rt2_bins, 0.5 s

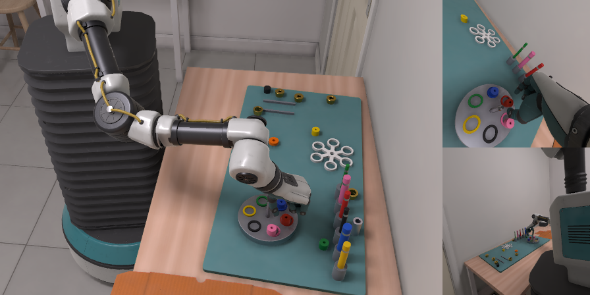R 471 -620 80, 0 0 -100, 98 17 0, 22, tips 15 21 124, 15 73 125, 7 43 74, -10 40 66, -22 39 59. Base. Camera 257 -1328 970, 6 72 -69, 100 -9 0

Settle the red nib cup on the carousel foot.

0 128 127 121 128 128 128 216 128 132 128 128 124 128 128 128 128 128 128 128 128 128 128 128 128 128
